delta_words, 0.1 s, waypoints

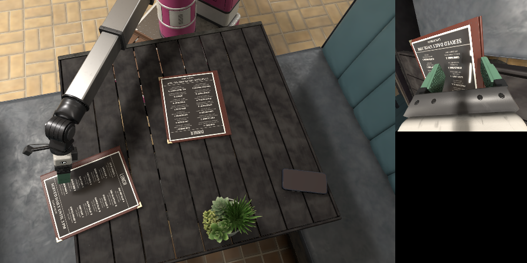R -434 1092 317, -18 86 -48, -37 39 84, 75. Camera 1144, 3 92 40, 100 -3 0

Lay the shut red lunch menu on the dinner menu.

R left 25 down 4 away 14 tipnear 5 tipright 2
